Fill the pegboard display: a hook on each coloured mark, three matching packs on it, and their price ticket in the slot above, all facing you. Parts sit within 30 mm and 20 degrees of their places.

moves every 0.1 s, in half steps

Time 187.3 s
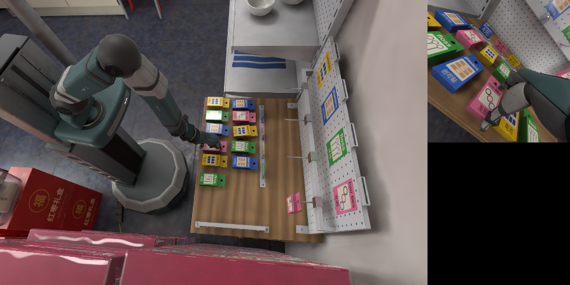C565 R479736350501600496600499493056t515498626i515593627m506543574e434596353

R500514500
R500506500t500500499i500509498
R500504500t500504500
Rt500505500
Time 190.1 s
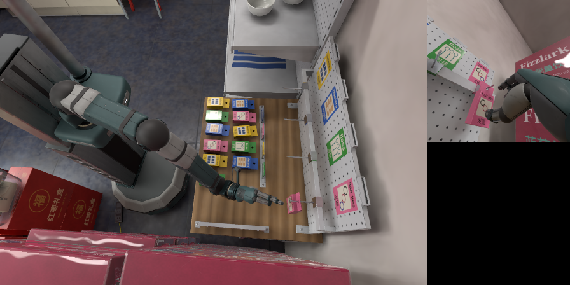C565 R538699283596512476504406466036t515517624i515593627m506544575e442646324

hold
Rt500499500i500505499m500500499
Rt500503500i500496501m500500497
Rt500502500i500497500m499500500
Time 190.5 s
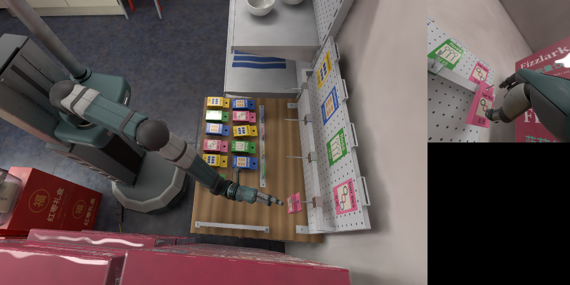C565 R538699283596512476504406466038t515518624i515599626m506544574e442646324

Rm500500501
Ri500500499
Ri500498499
Ri500497499
Rt500496500i500496500
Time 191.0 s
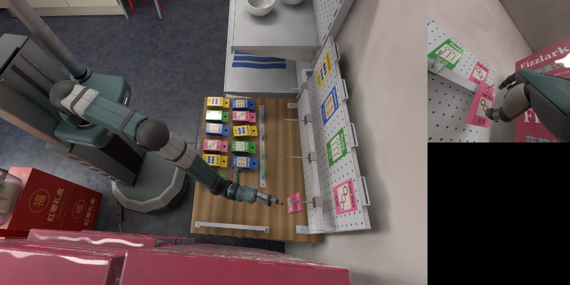C565 R538699283596512476504406466033t515520624i515593625m506544574e442646324

Ri500495500
Ri500494500
Rt500497500
Ri500495500
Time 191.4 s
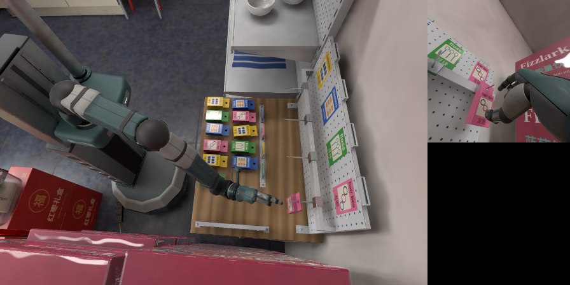C565 R538699283596512476504406466035t515516624i515587625m506544574e442646324

Rt500498500i500494500
Rt500498500i500494500
Ri500495500
Ri500495500
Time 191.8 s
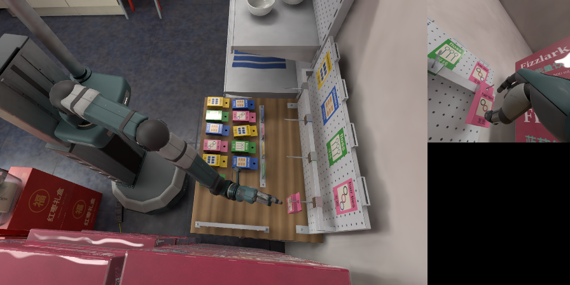C565 R538699283596512476504406466033t515514624i516581625m506544574e442646324

Ri500495500
Ri500495500
Ri500495500
Ri500495500
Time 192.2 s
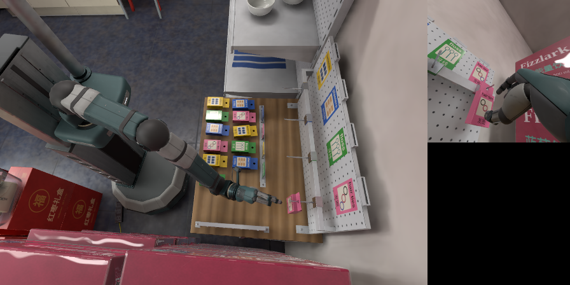C565 R538699283596512476504406466030t515514624i516575625m506544574e442646324

Ri500496500
Ri500496500
Ri500496500
Ri500496500
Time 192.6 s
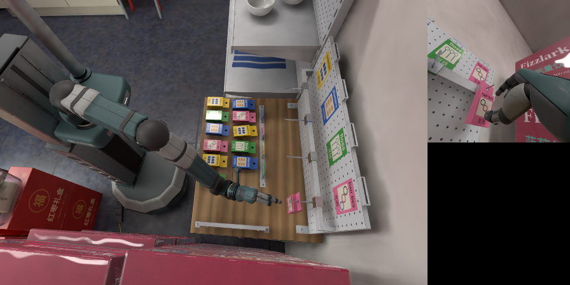C565 R538699283596512476504406466028t515514624i516570625m506544574e442646324

Ri500496500
Ri500496500
Ri500496500
Ri500496500
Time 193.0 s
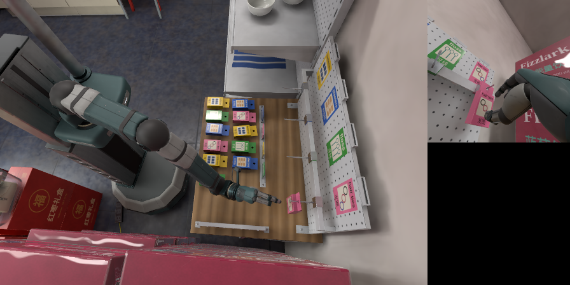C565 R538699283596512476504406466026t515514624i516565625m506544574e442646324

Ri500495500
Ri500495500
Ri500495500
Ri500495500
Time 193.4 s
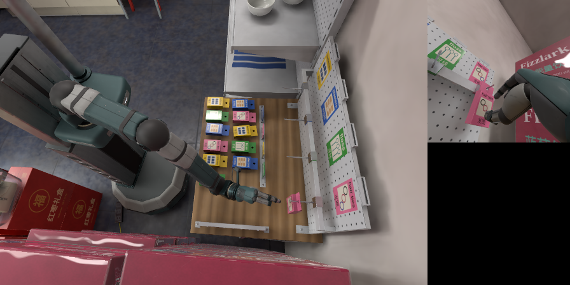C565 R538699283596512476504406466023t515514624i516560626m506544574e442646324

Ri500495500
Ri501495500
Ri501495500
Ri501495500
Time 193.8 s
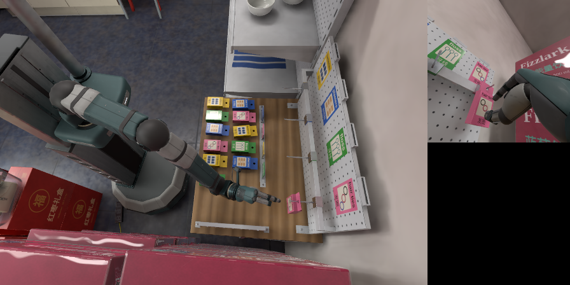C565 R538699283596512476504406466020t515514624i516555626m506544574e442646324

Rt500507500i500496499m500500499
Ri500498499m499500500
Rt500508500i500499500m499500500
Rt500507500m500500501
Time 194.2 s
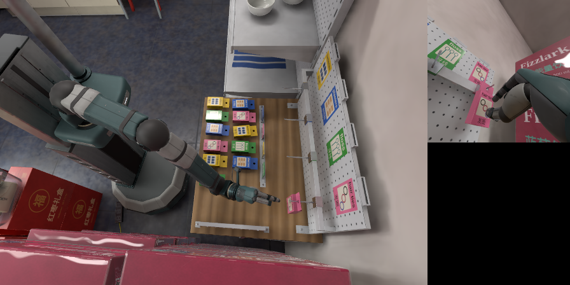C565 R538699283596512476504406466012t515521624i517552626m506544574e442646324

Rt500506500
Rt500506500m501500500
Rt500506500i500499500
Rt500506500
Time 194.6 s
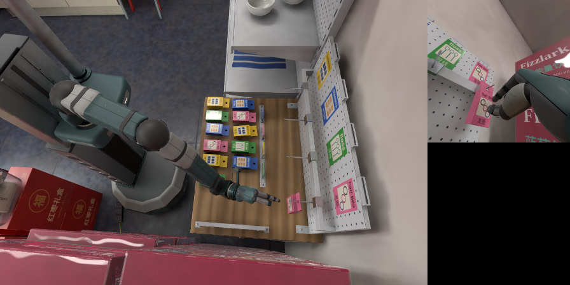C565 R538699283596512476504406466004t515528624i517551625m507544575e442646324

Rt500506500
Rt500506500
Rt499503500i499504501
R485504517503500509500t499489500i498521500
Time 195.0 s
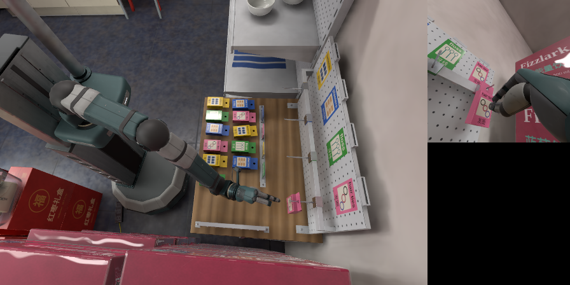C565 R538699283596513476504406466000t515534624i516552626m507544574e442646324

R465508539504500521500t499476500i498534501
R443512565506498536500t500466500i499541499
R430516580507496543500t501470500i499536498
R424520591508494550500i501522498
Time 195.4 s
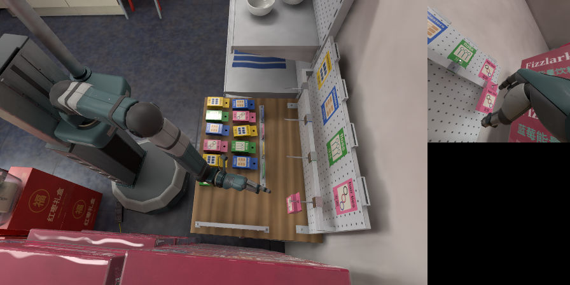C565 R526703296590537478528412462057t515499625i514598626m507544574e442629327

R419520595507492551500t500488499
R416522598505490553500t500494499
R418524596504488554500
R419524598502486555500
